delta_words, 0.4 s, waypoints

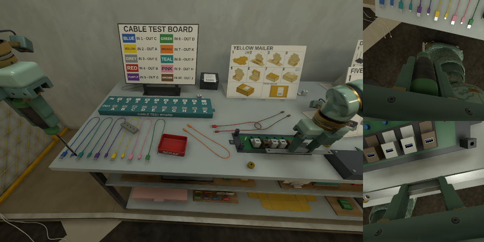R 419 397 290, 0 100 0, 100 0 -4, 49. L -307 205 226, 0 100 0, 100 0 -7, 29. Base. Camera 476, 0 68 74, 100 0 0

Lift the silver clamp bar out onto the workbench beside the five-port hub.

R right 6 down 45 near 15 tipaway 0 close 10 L right 0 tipaway 0 close 10 B500500500
